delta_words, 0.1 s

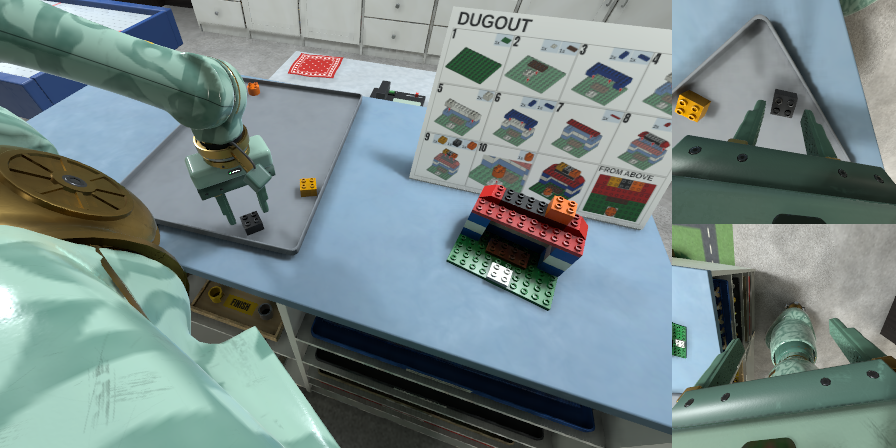R 360 149 -194, 0 100 0, 2 0 -100, 110. L -150 395 348, 1 100 1, -88 1 -47, 46. Base. Head 50 51. Camera 445, 0 78 63, 100 0 0

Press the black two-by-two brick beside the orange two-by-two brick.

R right 0 L down 2 B500500500
